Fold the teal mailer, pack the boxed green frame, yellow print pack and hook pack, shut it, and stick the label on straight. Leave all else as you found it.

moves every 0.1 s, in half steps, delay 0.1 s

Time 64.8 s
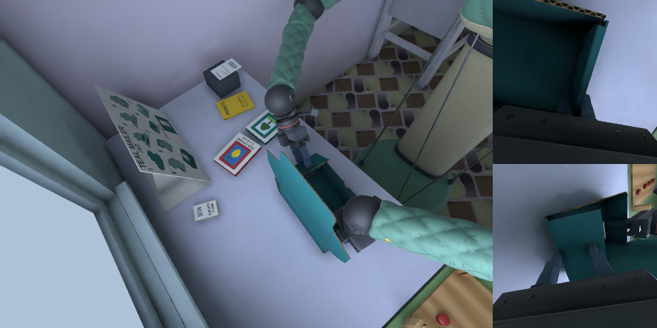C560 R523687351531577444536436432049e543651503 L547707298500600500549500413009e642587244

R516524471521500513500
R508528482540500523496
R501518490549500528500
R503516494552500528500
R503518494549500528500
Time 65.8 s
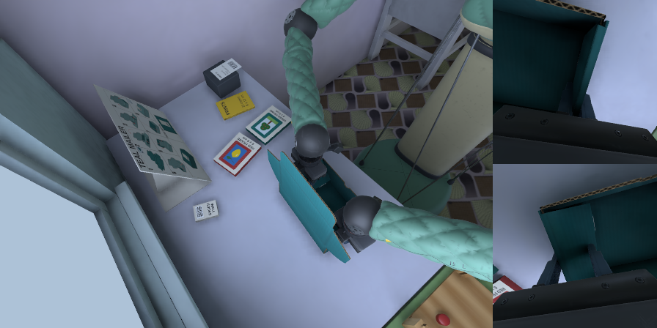C560 R522701345500600500548500412047e532649471 L547707298500600500548500412009e642587244

R492536498
R496524500498502501490
R496512505498502501490
R498504508500500500490
R495498516499500498490
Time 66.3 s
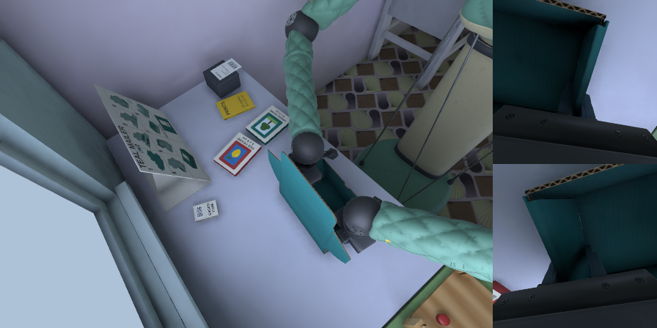C560 R520707346500600500548501412030e532650472 L547707298500600500548500412009e642587244

R493496520500500500490
R494492517500500500490
R495490512503502501490
R497490506503502501490
R499488503503500501491
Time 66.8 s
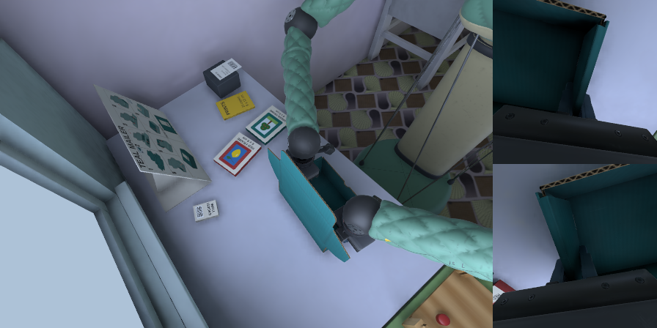C560 R519705348500600499548499412015e532649475 L546707299499600501548501412009e642587244

R501490502503500501492
R501492502501502502494
R500504500500502500495
R500512500500502500495
R501510502498502501495
